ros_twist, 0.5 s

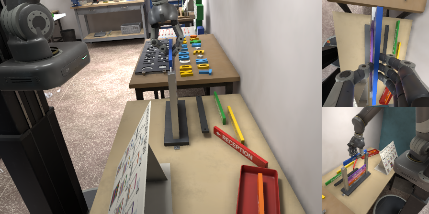R 454 252 342, 12 5 -99, 98 13 13, 6, tips 0 -15 175, 30 14 178, 0 14 177, -30 14 177. Base. Camera 607 -716 623, -19 86 -48, 98 17 -9

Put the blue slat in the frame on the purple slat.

twist: {linear: {x: 0.001, y: -0.006, z: -0.023}, angular: {x: 0.01, y: 0.00, z: 0.00}}
gripper: {position: 0.000}
thumb: {thumb_x: 0.000, thumb_y: 0.000, thumb_z: 0.000}
index: {index_x: 0.000, index_y: 0.000, index_z: 0.000}
middle: {middle_x: 0.000, middle_y: 0.000, middle_z: 0.000}
ring: {ring_x: 0.000, ring_y: 0.000, ring_z: 0.000}
cmd_vel: {linear: {x: 0.000, y: 0.000}, angular: {z: 0.000}}
